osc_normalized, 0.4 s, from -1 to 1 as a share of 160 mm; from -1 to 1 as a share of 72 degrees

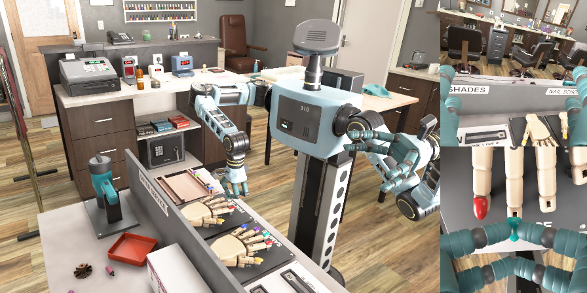R 399 -21 44, 0 0 -100, -19 -98 0, 4, tips 19 -9 109, 19 11 109, -19 5 107, -19 -6 107. L 423 430 394, 92 -40 -7, -37 -90 24, 112, tips 19 66 131, 19 -66 131, -19 -66 131, -19 66 131. Base. Camera 1051 706 704, -57 -71 -42, -78 62 1

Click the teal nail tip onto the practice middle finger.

[-0.006, -0.003, -0.075, 0.000, 0.000, 0.000, 1.00, 0.000, 0.000, 0.000, 0.000, 0.000, 0.000, 0.000, 0.000, 0.000, 0.000, 0.000, 0.000, 0.000, 0.000, 0.000, 0.000, 0.000, 0.000, -1.00, 0.000, 0.000, 0.000, 0.000, 0.000, 0.000, 0.000, 0.000, 0.000, 0.000, 0.000, 0.000, 0.000, 0.000, 0.000]
